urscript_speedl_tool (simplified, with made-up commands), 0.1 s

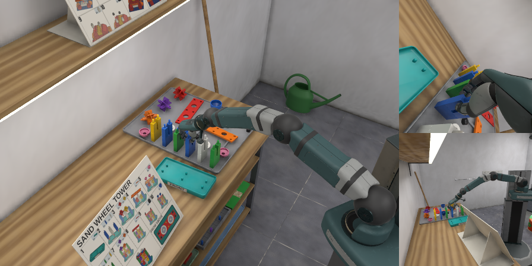R -10 1223 1356, 6 97 23, -86 -7 51, 17, tips 15 31 125, 21 62 126, 4 63 125. Base. Camera 1332, 2 66 75, 100 -3 0

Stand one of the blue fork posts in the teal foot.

speedl(in_tool([0.000, 0.000, 0.000, 0.00, 0.00, 0.00]), a=5)
rq_move(223)
set_thumb([0.000, -0.030, -0.009])
set_index([0.000, 0.033, 0.002])
set_middle([0.000, -0.018, 0.000])
set_base([0.000, 0.000, 0.00])
